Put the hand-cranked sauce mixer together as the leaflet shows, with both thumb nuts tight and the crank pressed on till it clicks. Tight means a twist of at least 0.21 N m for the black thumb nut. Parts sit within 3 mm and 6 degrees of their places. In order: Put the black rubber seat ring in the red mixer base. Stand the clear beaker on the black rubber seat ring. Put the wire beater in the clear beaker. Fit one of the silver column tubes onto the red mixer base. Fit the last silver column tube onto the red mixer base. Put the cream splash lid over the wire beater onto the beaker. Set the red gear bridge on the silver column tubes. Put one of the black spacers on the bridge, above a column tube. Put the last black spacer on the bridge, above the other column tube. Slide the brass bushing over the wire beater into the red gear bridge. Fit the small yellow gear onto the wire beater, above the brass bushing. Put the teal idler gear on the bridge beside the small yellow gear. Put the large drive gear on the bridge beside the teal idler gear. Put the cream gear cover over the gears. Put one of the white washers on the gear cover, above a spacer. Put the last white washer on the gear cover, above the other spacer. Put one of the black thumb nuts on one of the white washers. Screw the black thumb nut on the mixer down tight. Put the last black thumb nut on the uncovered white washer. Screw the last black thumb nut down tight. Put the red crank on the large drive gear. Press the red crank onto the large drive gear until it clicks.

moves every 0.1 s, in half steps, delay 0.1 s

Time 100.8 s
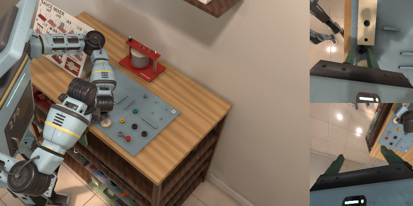C550 R454768432500600501515499599110e419747372 L444859515473591532577500564032e441784568

hold
hold
L500500500500500500477
hold
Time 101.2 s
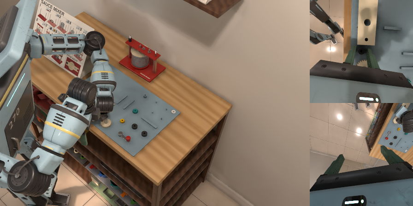C550 R454768432500600501515499599110e419747372 L444860515473591532577500564028e441784568

hold
hold
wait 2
L500470500
L503438504500502500500
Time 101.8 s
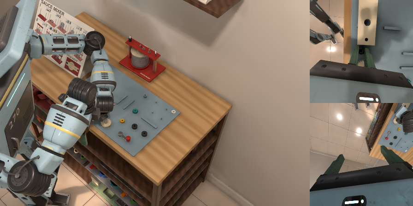C550 R454768432500600501515499599110e419747372 L444860515473591532577500564017e441784568

L519420522500510500500e501450520
L536420542502522502500e496444527
L552430559502528500500
L560446571500530500500
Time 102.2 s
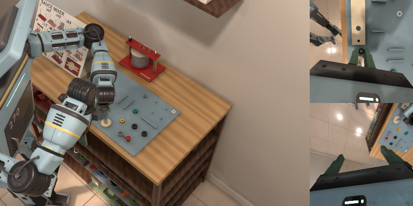C550 R454768432500600501515499599110e419747372 L448845520476591535582500557017e441775573

L565460578500530500500
L569464579502530500500
L569466579502530500500
L571466579502528500500e480472531
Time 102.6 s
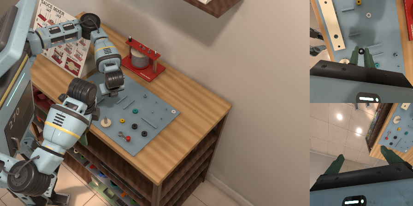C550 R454768432499600501515499599110e419747372 L462834536484591539593500538017e436768582

L569466579500528500500e479472527
L569466579500528498500
L569466579500528498500
L569468577502528500500
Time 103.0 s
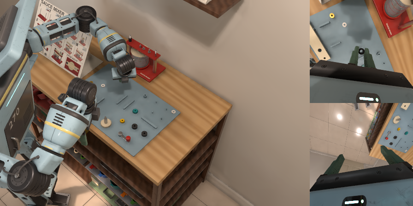C550 R454768432500600501515499599110e419746372 L478827554493591542599500517017e431762588

L569466577502530500500
L569466577500530498500
L569468579500528498500
L569468579502530498500e498484502
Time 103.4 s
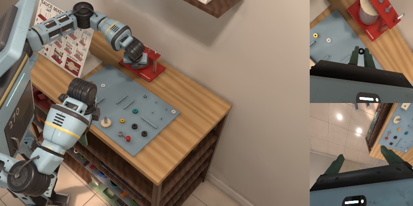C550 R454768432500600501515499599110e419746372 L493819571501591542600501495017e429760591

L571470579502532498500
L569476575500532500500
L559486563500530500500
L545496548502524498500
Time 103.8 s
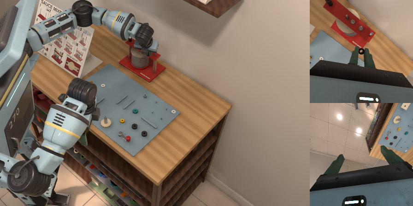C550 R454768432500600501515499599110e419747372 L508813589511591541596501473017e429758591

L528506530502516498500
L514510512500510498500
L506508501
hold
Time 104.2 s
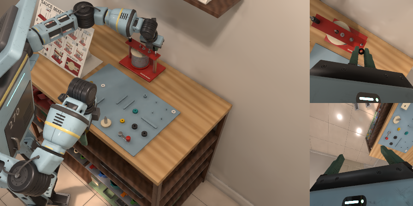C550 R454768432500600501515499599110e419747372 L515814597517590539592500460017e430759590

hold
hold
hold
L506506515
L512510529
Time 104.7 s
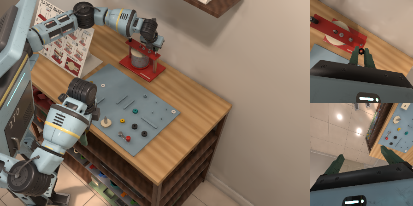C550 R454768432500600501515499599110e419747372 L515814597517590539592500460017e430759590

L509512523
L505512509500500500500
L503512504
L500512502
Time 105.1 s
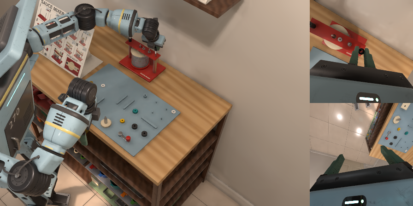C550 R454768432500600501515499599110e419747372 L517817601517591539592500460017e431761588

L500516500
L500522500
L500520500
L500516500
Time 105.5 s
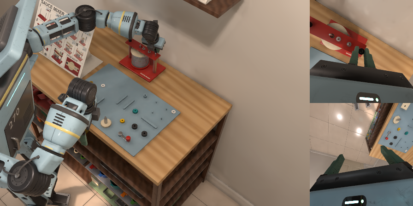C550 R454768432500600501515499599110e419747372 L517821601517591539592501460017e431763588

L500514500
L500512500
L500508500
hold
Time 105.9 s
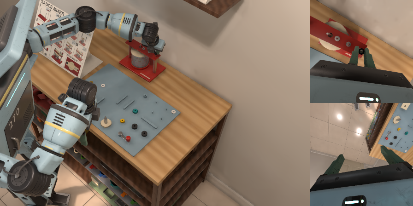C550 R454768432500600501515499599110e419747372 L517824601517591539592500460017e432764588

hold
hold
L500514500
L500526500
L500522500
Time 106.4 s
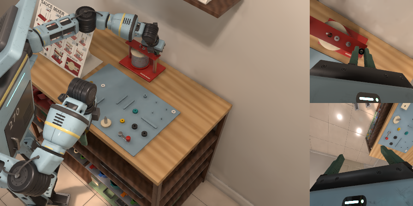C550 R454768432500600501515499599110e419746372 L517825601517591539592500460017e432765588

L500512500e502498498
hold
hold
hold
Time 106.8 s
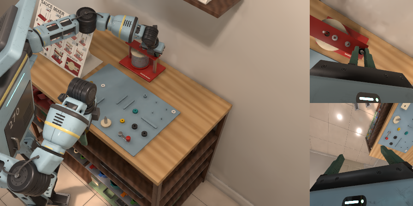C550 R454768432500600501515499599110e419746372 L517828601517591539592500460017e432765587

hold
L500502500500500502515
hold
hold
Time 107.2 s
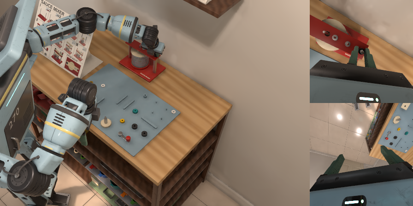C550 R454768432499600501515499599110e419747372 L517828601516591539592501460026e432765587

hold
hold
L500500500
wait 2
L500480500
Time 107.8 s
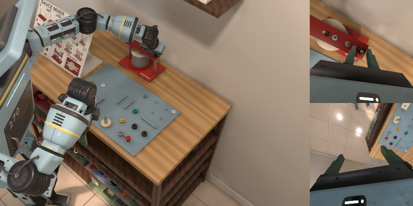C550 R454768432500600501515499599110e419746372 L517828601516591539592501460032e432765587

L500458500
L500440500
L494432499500498500504
L471436492498486500500
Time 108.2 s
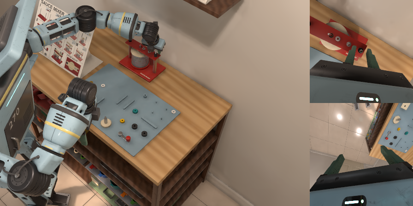C550 R454768432500600501515499599110e419746372 L517820601516591539592501460032e432762588

L443454481496472501500
L420488475494466503500
L407518472494464503500e456498544
L403538471494464501500
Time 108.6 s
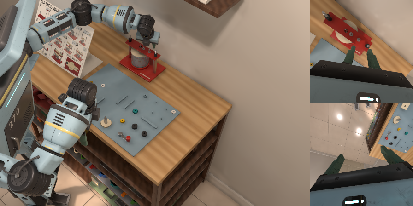C550 R454768432499600501515499599110e419746372 L506811597509591539597500476036e426758594

L403546471494466501500
L403550469492468503500
L403552469492468503500
L403552471494468501500
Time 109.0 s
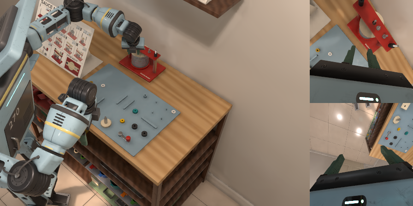C550 R454768432499600501515499599110e419747372 L485819591500593537600500501036e415761604

L403550471494468501500
L403550469494468501500
L403550469494466501500
L403550469494466501500
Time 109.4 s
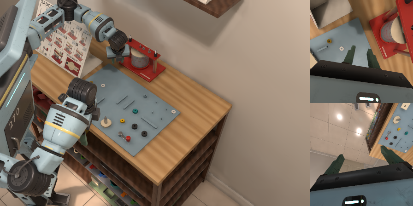C550 R454768432500600501515499599110e419746372 L464830584492594532597499525036e405765610

L405552468494466501500
L407554470494466499500
L412556474494468499500
L428552477496472499500
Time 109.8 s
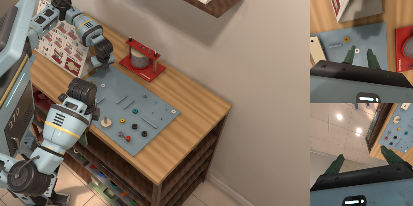C550 R454768432499600501515499599110e419746372 L441843577485596525586500551036e394768615

L447544483496476499500
L468532490496484501500
L487520496498492500500
L496510499
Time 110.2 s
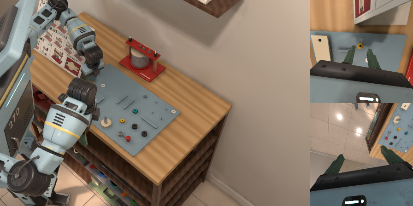C550 R454768432500600501515499599110e419747372 L431851574483596520577500563036e391769616

hold
hold
hold
hold
L497520505
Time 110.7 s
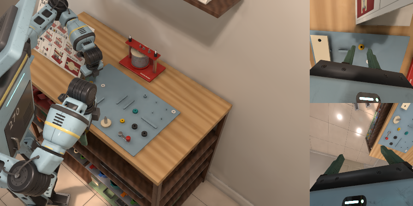C550 R454768432500600501515499599110e419746372 L430852574483596520577500564036e391770616

L495538509
L497534506
L498520502
L500512500
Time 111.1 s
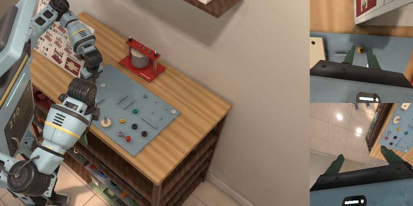C550 R454768432500600501515499599110e419746372 L430858575483596520577501564036e392771615

L500510500e510496497
L500506500
L502502500
hold
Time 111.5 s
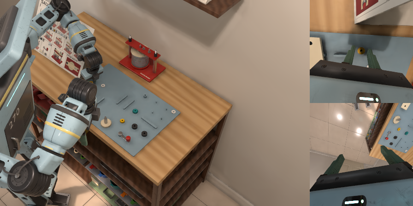C550 R454768432499600501515499599110e419747372 L430860575483596520577500564036e394770615

L500500500502500500476
hold
hold
hold
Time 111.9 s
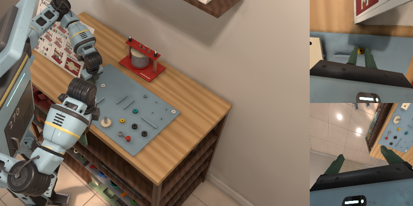C550 R454768432500600501515499599110e419747372 L430860575483596521577500564021e394770615

hold
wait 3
L500480500
L502458502
L520438513500504500500
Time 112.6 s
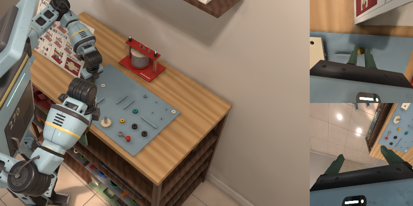C550 R454768432499600501515499599110e419747372 L430855575483596521577500564021e392770616

L542426525500508500500
L559428534500510500500
L572440541500510500500
L579450546500510500500
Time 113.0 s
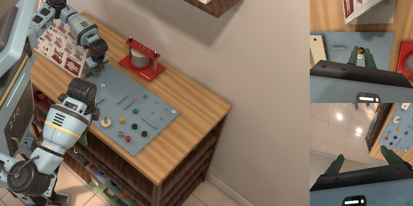C550 R454768432500600501515499599110e419747372 L440842581485597521581500559021e390768616

L583456547500510500500
L583458547502510500500
L583460547502510500500
L585460547502512500500
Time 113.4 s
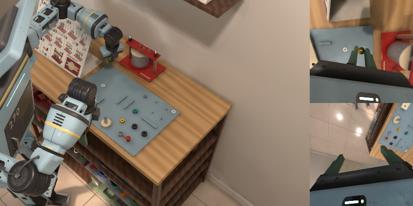C550 R454768432500600501515499599110e419747372 L458832591485596522585501553021e397766614

L585460547502512498500e547484477
L583460549502510498500e549480473
L583460549502510498500
L585462549500512500500
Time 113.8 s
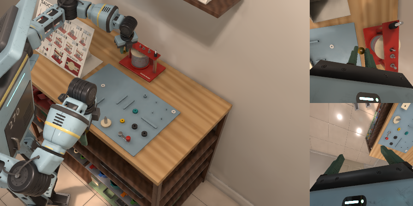C550 R454768432500600501515499599110e419747372 L477823602487596523589501546021e407763609

L583472547502512500500
L574486540502512498500
L559502532502510498500
L535510521
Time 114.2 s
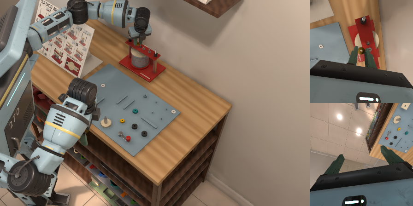C550 R454768432500600501515499599110e419746372 L495818612489597524593501537021e423761597

L516514512502504500500
L507510505
hold
hold
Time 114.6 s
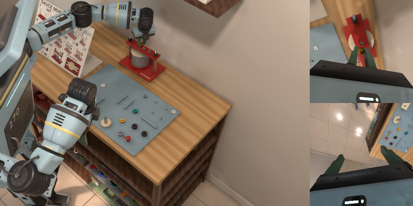C550 R454768432500600501515499599110e419746372 L497820613490596524593501536021e426762595

hold
hold
L494506515
L487510526
L491512521
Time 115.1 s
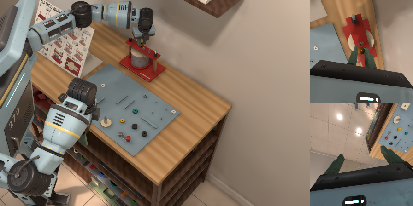C550 R454768432500600501515499599110e419746372 L496821616490596525593501536021e425763596

L497512510
L499510504
L500508500
L500508500
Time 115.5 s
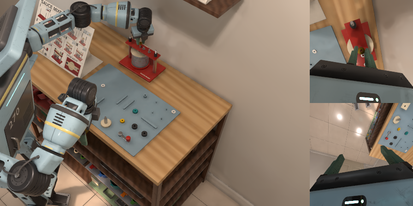C550 R454768432500600501515499599110e419746372 L495823618490596524593501536021e424764596

L500510500
hold
hold
hold
